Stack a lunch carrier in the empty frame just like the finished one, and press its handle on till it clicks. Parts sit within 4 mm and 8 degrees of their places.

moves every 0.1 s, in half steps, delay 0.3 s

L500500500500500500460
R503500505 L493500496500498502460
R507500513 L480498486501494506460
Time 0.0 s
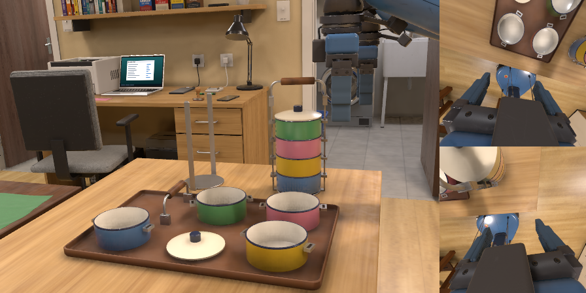C517 R583567531500600500524500597094e656526502 L545555441500600500524500597094e612522407

R517500525 L458496471502488510500
R526500539 L435496456502482516460
R533502547 L418496444503478520464
R534502551 L410494438501476522500
R529502542 L408494437501476522500
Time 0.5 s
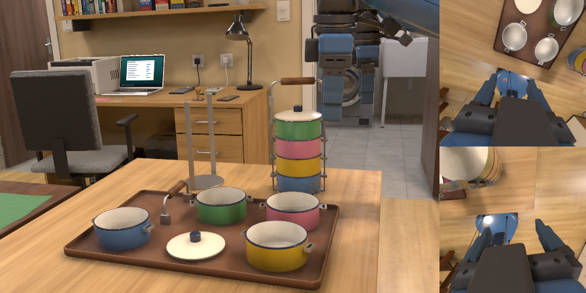C517 R586567535500600500524500597094e656526502 L538555437494600501517500598058e611521406

R519504526 L408494437500478523500
R510502514 L407494435498478523500
L409496432499478521500
L411496432499480519500
L411496432496482517500
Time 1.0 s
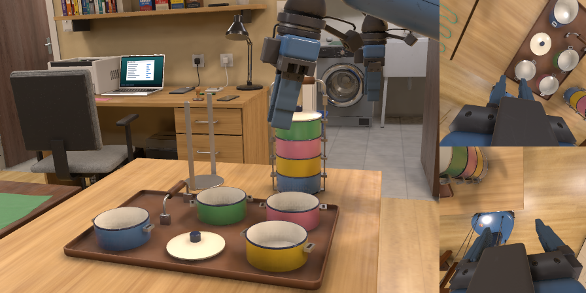C517 R593568546500600500524500597094e658526502 L513553420474597499496500600030e604519403

L411496432496484516500
L413498431497486513500
L417498432497488513500
L422500435499490511500
L439500447498494507500
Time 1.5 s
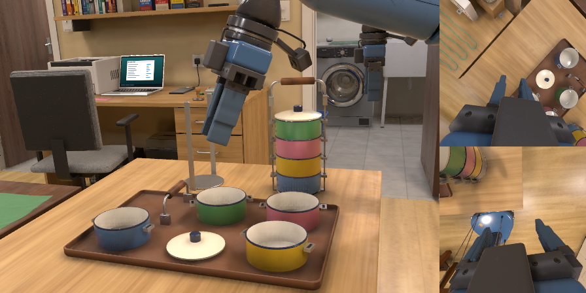C517 R593568546500600500524500597094e658526502 L488553401461591491478500598030e591513399

L459498467499496504500
L479498483
hold
L500498500
L500500502
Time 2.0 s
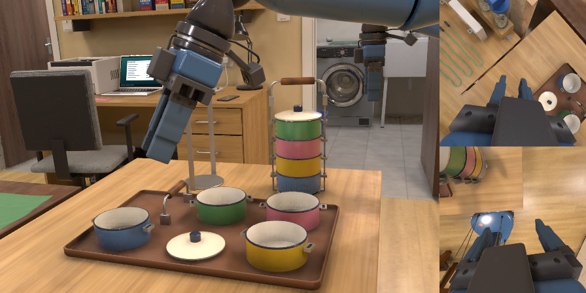C517 R593568546500600500524500597094e658526502 L472553387455589487472500596030e578504394

hold
B502499497
B507498490
B513495480
B519492471
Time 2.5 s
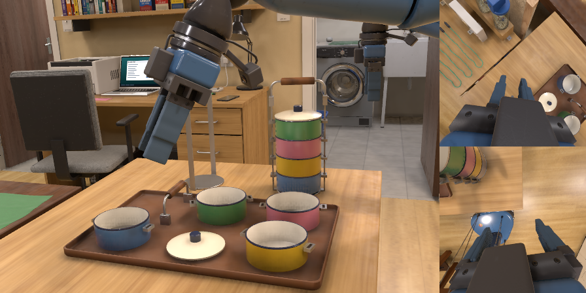C517 R593568546500600500524500597094e658526502 L471553387455588487472500596030e577503394

B524490463
B528489457
B530487453
B531487452
B530487453
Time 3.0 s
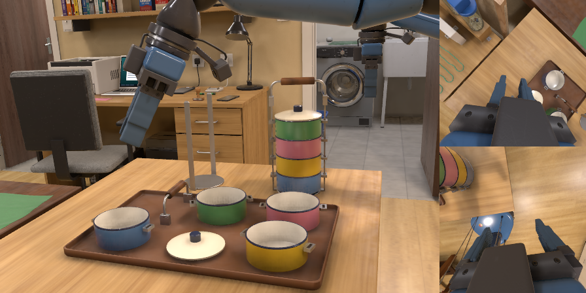C517 R596568559500600500534500594094e657526508 L459553413454588492482499598030e567503407

B528488456
B525490461
B521492467
B516494475
B510496485
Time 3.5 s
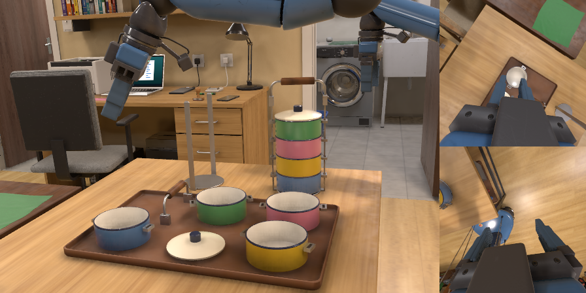C517 R604568582500600500550500587094e655526521 L443553463453589500499500600030e549503438

hold
hold
hold
hold
hold
